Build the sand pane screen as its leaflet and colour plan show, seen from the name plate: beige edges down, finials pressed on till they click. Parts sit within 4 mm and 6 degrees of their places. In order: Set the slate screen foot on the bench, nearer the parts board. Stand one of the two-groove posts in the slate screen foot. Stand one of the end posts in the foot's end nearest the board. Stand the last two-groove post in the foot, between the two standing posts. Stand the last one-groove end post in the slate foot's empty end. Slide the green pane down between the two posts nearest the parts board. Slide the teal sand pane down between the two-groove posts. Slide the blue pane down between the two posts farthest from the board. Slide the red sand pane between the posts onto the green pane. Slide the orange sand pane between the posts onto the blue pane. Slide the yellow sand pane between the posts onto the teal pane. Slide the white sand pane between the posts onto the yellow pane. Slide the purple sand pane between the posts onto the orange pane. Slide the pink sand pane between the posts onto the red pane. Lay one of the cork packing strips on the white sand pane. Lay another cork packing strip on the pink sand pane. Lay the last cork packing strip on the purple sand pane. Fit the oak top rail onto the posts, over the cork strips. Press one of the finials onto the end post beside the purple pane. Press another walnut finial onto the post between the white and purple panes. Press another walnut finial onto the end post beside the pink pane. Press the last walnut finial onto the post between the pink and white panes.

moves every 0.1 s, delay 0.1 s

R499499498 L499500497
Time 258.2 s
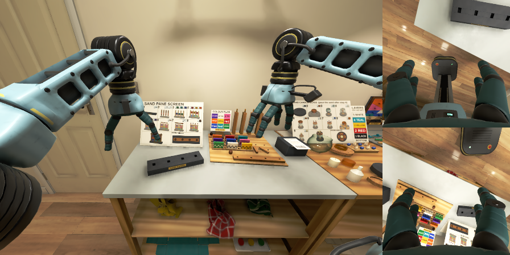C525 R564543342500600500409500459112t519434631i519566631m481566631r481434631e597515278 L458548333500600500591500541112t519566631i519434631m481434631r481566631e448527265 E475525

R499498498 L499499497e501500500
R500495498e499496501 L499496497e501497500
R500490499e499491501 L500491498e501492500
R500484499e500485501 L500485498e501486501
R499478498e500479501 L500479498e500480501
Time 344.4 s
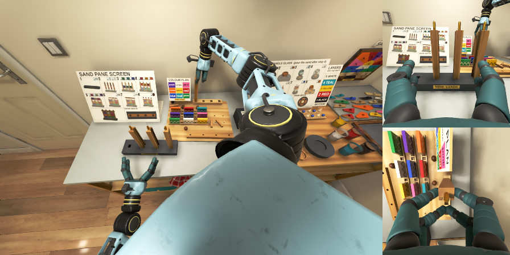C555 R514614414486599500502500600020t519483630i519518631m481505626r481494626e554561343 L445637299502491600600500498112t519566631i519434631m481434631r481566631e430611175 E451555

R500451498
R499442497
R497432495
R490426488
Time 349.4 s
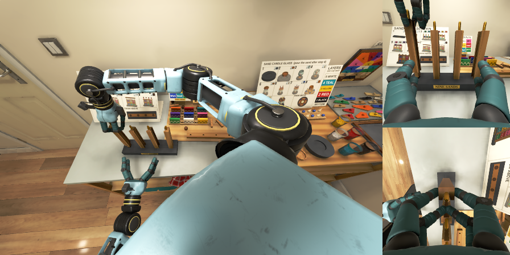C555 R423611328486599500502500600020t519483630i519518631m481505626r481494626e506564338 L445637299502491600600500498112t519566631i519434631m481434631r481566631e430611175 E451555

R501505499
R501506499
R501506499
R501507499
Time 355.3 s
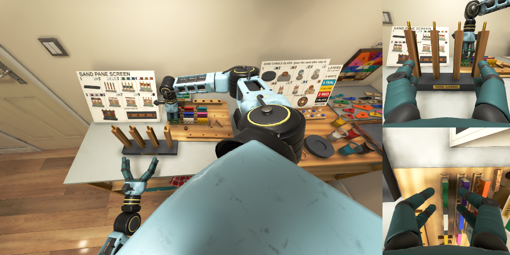C555 R476645369500600507502493600038t519473631i519527631m481527631r481473631e547569343 L445637299502491600600500498112t519566631i519434631m481434631r481566631e430611175 E451555

R500515498t500506500i500495500m500496500r500505500
R500514498t500505500m500496500
R500510499t500504501i500497501m500497501r500503501
Rt500502500i500498500m500498500r500503500
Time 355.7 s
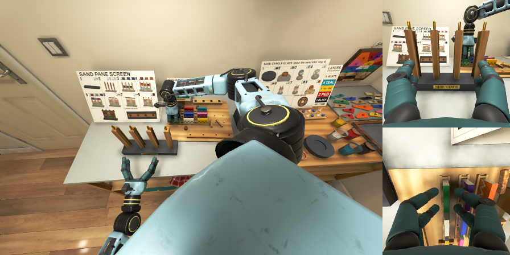C555 R476649369501600507502493600026t519479631i519522631m481522630r481478631e545570343 L445637299502491600600500498112t519566631i519434631m481434631r481566631e430611175 E451555

Rt500507498i500490497m500490497r500510497
Rt499500500i500499500m500499500r500501500
hold
Rt500497501m500503502
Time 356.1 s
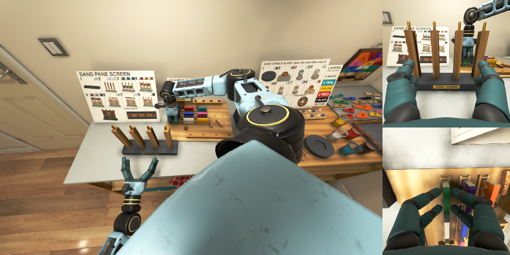C555 R476650369501600507502493600018t519483630i519517630m481517630r481484630e545571343 L445637299502491600600500498112t519566631i519434631m481434631r481566631e430611175 E451555

hold
Lt500507497i500502499m500493497r500506497
Lt500517491i500506501r500516492
Lt500525485i500519505r500517491
Li500519504r500517489
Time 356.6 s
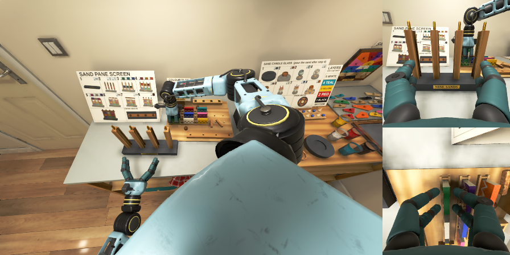C555 R476650369501600507502493600022t519481631i519519631m481520631r481481631e545571343 L445637299502491600600500498112t519573628i519436631m481430629r481571629e430611175 E451555

Li500519503r500514489
Li500519502r500510492
Li500519501
Li500519499
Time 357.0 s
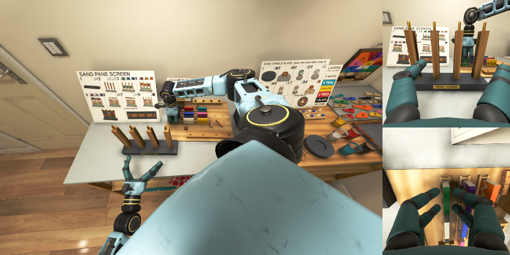C555 R476650369501600507502493600022t519481631i519519631m481520631r481481631e545571343 L445637299502491600600500498112t519592616i519457635m481427628r481589617e430611175 E451555

Li500519498
Li500518497
Li500518496
Li500518495
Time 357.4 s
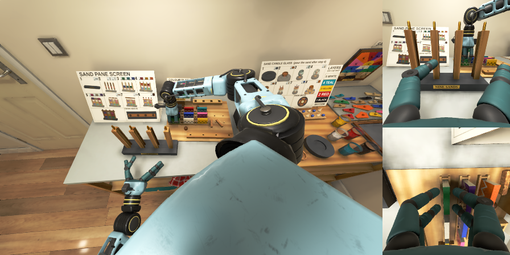C555 R476650369501600507502493600022t519481631i519519631m481520631r481481631e545571343 L445637299502491600600500498097t519592615i519479634m481427628r481592615e430611175 E451555

Li500517494
Li500517492
Li500516491
Rt500505500i500496500m500495500r500504500 Li500514491
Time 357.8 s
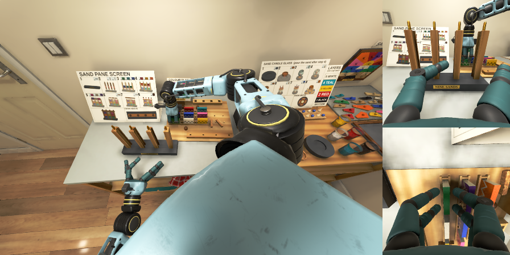C555 R476650369501600507502493600022t519481631i519519631m481520631r481481631e545571343 L445637299502491600600500498077t519592615i519499628m481427628r481592615e430611175 E451555

Li500510492
Rt500505500m500494500r500505500 Li500507493
Rt500505500i500496500m500494500r500505500 Li500505494
Rt500505500i500496500m500495500r500504500 Li500504494
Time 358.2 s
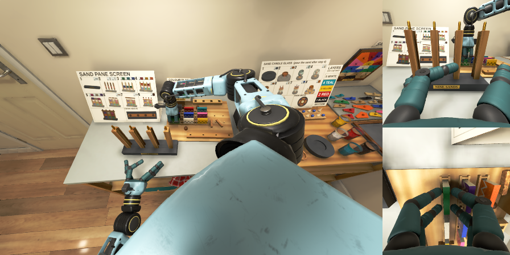C555 R476650369501600507502493600014t519485631i519516631m481515631r481485631e545571343 L445637299502491600600500498063t519592615i519513619m481427628r481592615e430611175 E451555

Ri500496500r500504500 Li500503494
Rt500501500i500501500m500498499r500501500 L501500499i500503495
R500493499t500505497i500494497m500491496r500507497 L506500501499502500500i500502494
R500485498t500509495i500487494m500485493r500513494 L513502504497504500500i500502494
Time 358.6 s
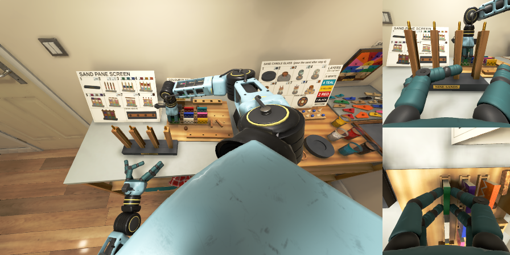C555 R476650369501600507502493600010t519488632i519514631m481513632r481487631e545571343 L445637299502491600600500498059t519592615i519517612m481427628r481592615e430611176 E451555

R499474497t500512495i500483493m500481491r500517492 L525503508495507500500i500502494
R499464494r500517492 L537506513492510501500i500502494
R498454489i500484493 L549508517490513501500i500502494
R496446483 L558509521488516502500i500501494
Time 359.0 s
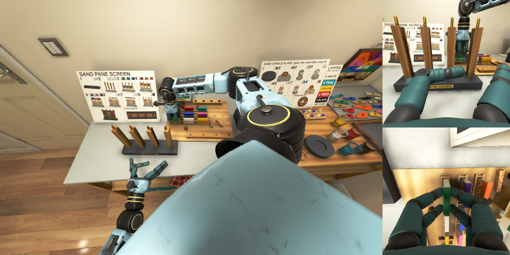C555 R476644369501600507502493600007t519490630i519513630m481511631r481488631e546569343 L451639301508496600600500492056t519592615i519520605m481427628r481592615e431612177 E451555

R494438476 L560510522488517502500i500501494
R492431470 L557509521488516503500i500501494
R491429465 L546508516490513502500i500501494
R489429459 L536505512492511502500i500500494
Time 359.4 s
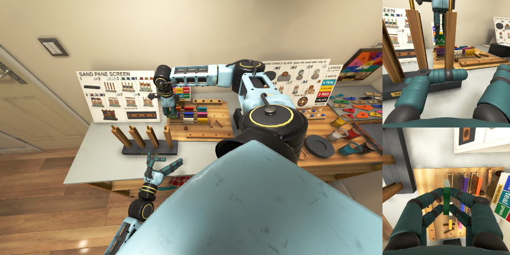C555 R474626363500600507502493600007t519490631i519513630m481511631r481488631e549564344 L469642308524508597597500476055t519592615i519521598m481427628r481592615e435614185 E451555

R487434451 L526504508494508502500i500500494
R485442444 L518502505496506501500i500500494
R484455441 L511501503i500500494
R485467441e471493503 L507500502498502500500i500500494
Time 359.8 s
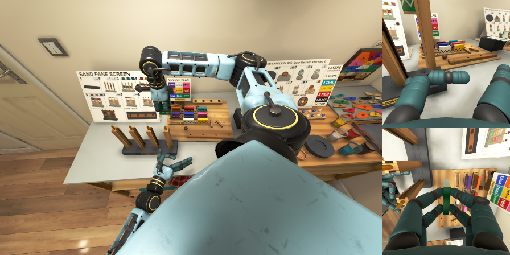C555 R470605349500600508502492600007t519490631i519513630m481511631r481488631e546559345 L480644312533516593594500466054t519592615i519522591m481427628r481592615e438616190 E451555

R487479448e473495502 Li500500495
R490487457
R492493468 L501500499
R494496478
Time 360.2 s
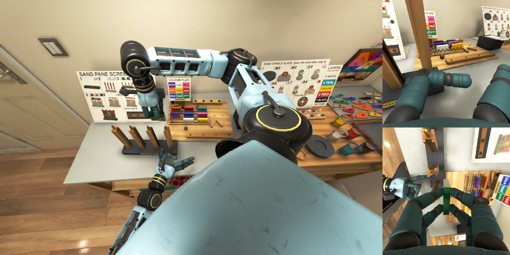C555 R465597333501600507502493600007t519490631i519513630m481511631r481488631e538557346 L481644313535517592594500465055t519592615i519522585m481427628r481592615e439616191 E451555

R496498485
R498499490
R499499493
hold
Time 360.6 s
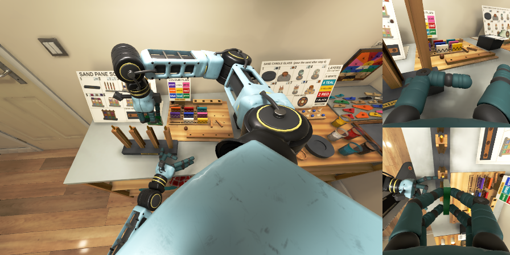C555 R464596327501600507502493600007t519490631i519513630m481511631r481488631e534557346 L482644313535517592594500465055t519592615i519522585m481427628r481592615e439616191 E451555

hold
hold
hold
R503502498499497503500 L500499502
R505505498498495505500 L500499506501501501500
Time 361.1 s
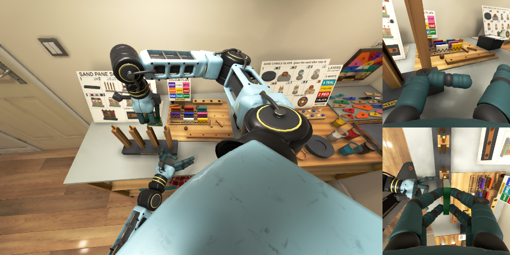C555 R464596327501600507502493600007t519490631i519513630m481511631r481488631e534557346 L482644313535517592594500465055t519592615i519522585m481427628r481592615e439616191 E451555

R507510498498495508500 L500499510
R507512499499497508500 L500499511
R505514499499498506500 L500499512
R503515498500499504500 L500500511
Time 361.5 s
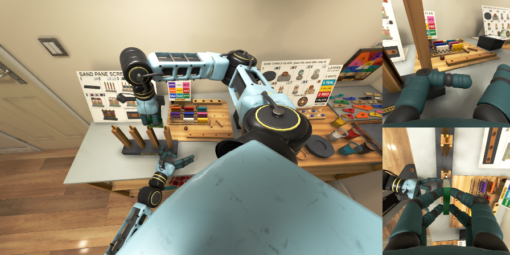C555 R465598326494600505498495600007t519490631i519513630m481511631r481488631e540558346 L481644316535517592593501464055t519592615i519522585m481427628r481592615e438615195 E451555

R501515498 L500499509
R500517498500500500500 L499499507
R496522499500500494500
R493530498500500489500
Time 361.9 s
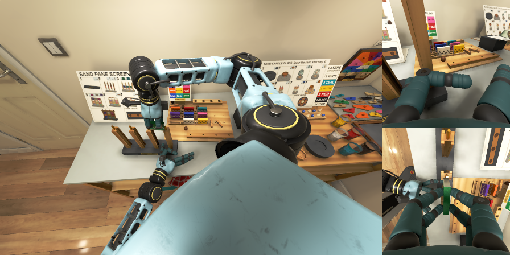C555 R466603326491599505497495600007t519490631i519513630m481511631r481488631e543560346 L482644319535517592593501464055t519592615i519522585m481427628r481592615e438615198 E451555

R493538498500500490500
R495544498
R499547498
R501548498
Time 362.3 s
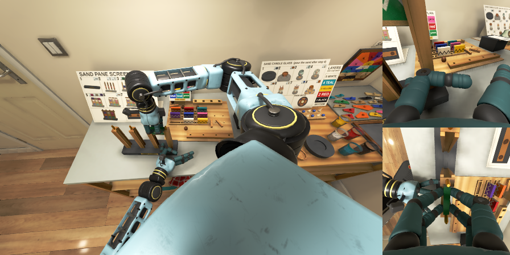C555 R464614326501600504497496600007t519490631i519513630m481511631r481488631e537564345 L481644319535517592593500464055t519592615i519522585m481427628r481592615e438615199 E451555

R502544499501500500500
R501539499
R500529499
R500519498
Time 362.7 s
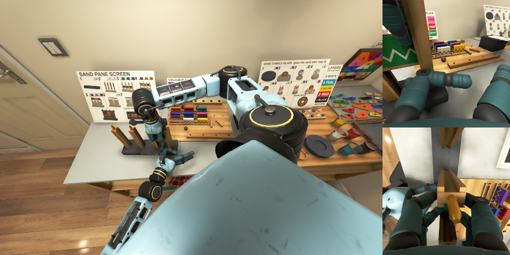C555 R464629326502600504497496600007t519490631i519513630m481511631r481488631e537569344 L481644319535517592593501464055t519592615i519522585m481427628r481592615e438615199 E451555

hold
hold
hold
hold
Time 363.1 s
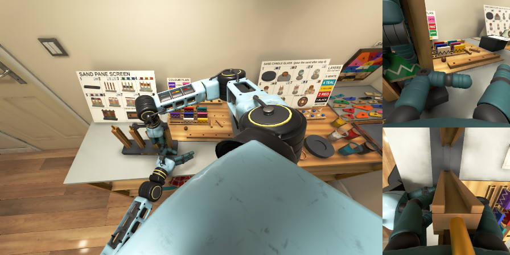C555 R464634326501600505497495600007t519490631i519513630m481511631r481488631e537571343 L481644319535517592593501464055t519592615i519522585m481427628r481592615e438615199 E451555

Rt500508497i500487495m500487494r500513494
Rt500503499i500496498m500495498r500505498
Rt500499500i500501500m500501500r500499500
Rt500497500i500503500m500503500r500497500
Rt500495500i500505500m500505500r500495500
Rt500491500i500507500m500507500r500493500
Rt500493500r500495500 Lm500499499
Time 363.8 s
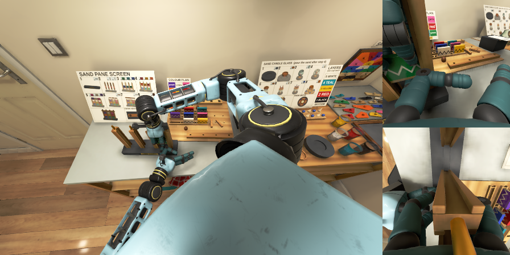C555 R464634326501600505497495600013t519487631i519516631m481514631r481485631e537571343 L481644319535517592593501464055t519592615i519522585m481427628r481592615e438615199 E451555

Rt500496500m500503500 Lm500498499
R500498499i500500501
R500492499i500498500 L500499499500499500500m500498499
R500483499 L500500500m500498499
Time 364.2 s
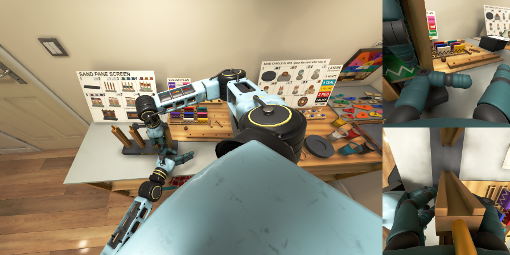C555 R464634326501600505497495600025t519480631i519521631m481519631r481481631e537571343 L481644320535517592593500464055t519592615i519522585m481426628r481592615e438615199 E451555

R500468499i500499500 L500501500m500499500
R500455498 L501503499
R500445498 L501506499m500501501
R501440499 L500508499m500503501
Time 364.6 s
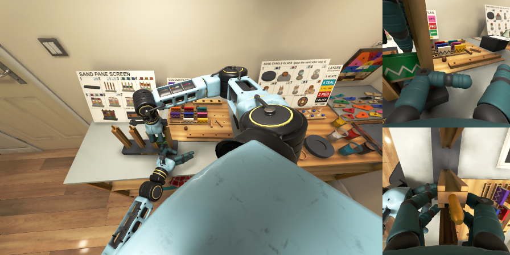C555 R464626326501600505497495600023t519480631i519520631m481519631r481480631e537568344 L481645320535517592594500465055t519592615i519522585m481425627r481592615e438615199 E451555

R504438503 L500510499
R509440509 L500510498m500500499
R516446517 L500508497m500500499
R523457525 L500506496m500499498
